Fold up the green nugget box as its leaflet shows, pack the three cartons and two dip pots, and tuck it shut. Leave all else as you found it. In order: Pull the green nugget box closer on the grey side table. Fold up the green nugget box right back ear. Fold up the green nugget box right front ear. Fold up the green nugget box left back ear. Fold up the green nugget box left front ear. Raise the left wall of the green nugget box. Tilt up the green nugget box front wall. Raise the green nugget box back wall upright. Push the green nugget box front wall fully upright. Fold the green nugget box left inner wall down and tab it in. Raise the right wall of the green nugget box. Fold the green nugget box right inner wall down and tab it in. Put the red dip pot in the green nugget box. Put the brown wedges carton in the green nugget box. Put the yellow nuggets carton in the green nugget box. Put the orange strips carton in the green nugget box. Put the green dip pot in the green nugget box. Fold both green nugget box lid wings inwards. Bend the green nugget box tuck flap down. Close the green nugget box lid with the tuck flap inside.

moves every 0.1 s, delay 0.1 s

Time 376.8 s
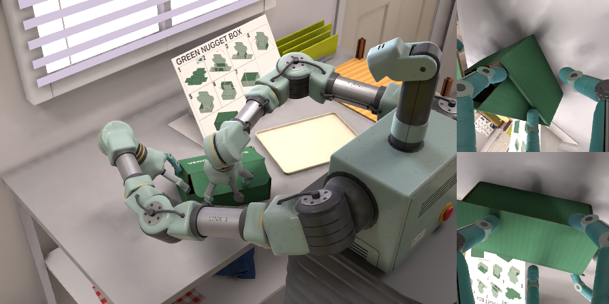C539 R498759541500586552400496507098t500444647i551528647m452528647e544692562 L466770548556581520424559474076t500546646i540477647m460477647e469730476

R497492515501502502500i486502500 Li499509500
R496492516
R496492516501502502500
R496493516t500501500i487501499
R496494516500502502500
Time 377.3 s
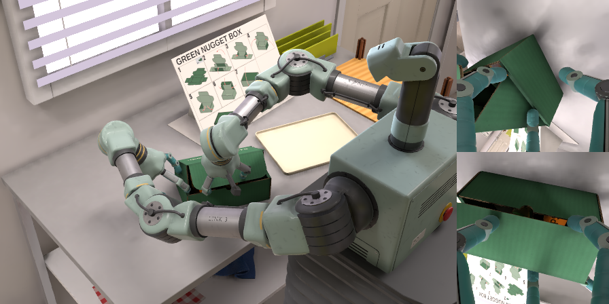C539 R497756546501585553400496509097t500444647i547529647m451529647e545690563 L466770548556581520424559474076t500546646i540477647m460477647e469730476

R497495515500502501500i489500499
R497497513m501499500
R498498510i492499500 Lm498506500
R499499507
Ri494499500
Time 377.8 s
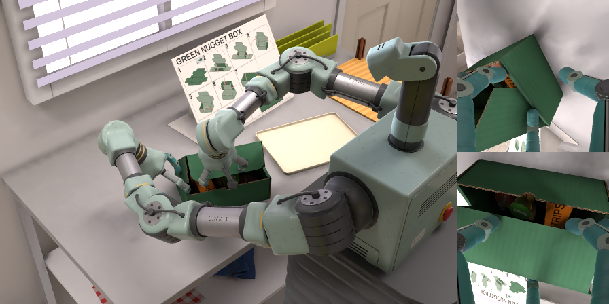C539 R496755550502585553401496510095t500444647i544529647m451528647e546690564 L466770548556581520424559474076t500546646i540477646m460477646e469730476

Ri495499500
Ri496498500
Ri497498500
Ri498498500
Rm501500500
Ri499499500
R501500502500498500500i499499500
R500501501499496500500i500499500e502509504 Li499510500
